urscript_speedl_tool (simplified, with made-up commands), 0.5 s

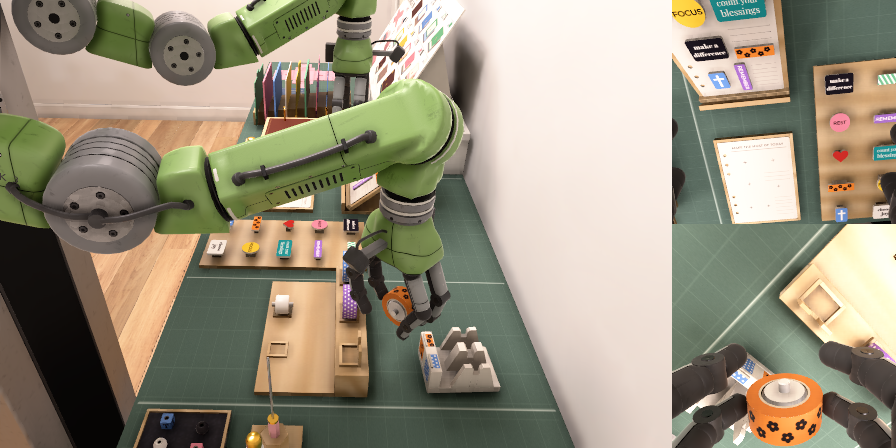R 82 453 474, -1 100 0, -72 0 70, 44, tips 18 -30 147, 18 30 146, -18 31 147, -18 -31 147. L 35 372 909, 0 100 0, -14 0 -99, 126, tips 18 74 147, 18 -74 147, -18 -74 147, -18 74 147. Base. Camera 1386, 1 56 83, 100 -2 0

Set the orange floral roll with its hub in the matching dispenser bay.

right: speedl(in_tool([-0.118, -0.104, 0.023, 0.00, -0.01, -1.13]), a=5)
right: rq_move(166)
right: set_thumb([0.000, 0.000, 0.000])
right: set_index([0.000, 0.000, 0.000])
right: set_middle([0.000, -0.002, 0.000])
right: set_ring([0.000, 0.003, -0.001])
left: speedl(in_tool([0.000, 0.000, 0.000, 0.00, 0.00, 0.00]), a=5)
left: rq_move(0)
left: set_thumb([0.000, 0.000, 0.000])
left: set_index([0.000, 0.000, 0.000])
left: set_middle([0.000, 0.000, 0.000])
left: set_ring([0.000, 0.000, 0.000])
set_base([0.000, 0.000, 0.000])
